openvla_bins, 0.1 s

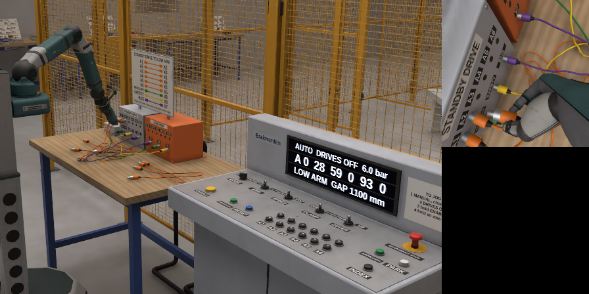R -591 -147 3414, 3 22 97, 39 90 -22, 6, tips 13 31 124, 16 59 125, 7 45 63. Base. Camera 1824, 2 -96 -28

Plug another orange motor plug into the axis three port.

132 131 132 128 129 129 0 128 128 128 128 128 128 128 128 128 128 128 128
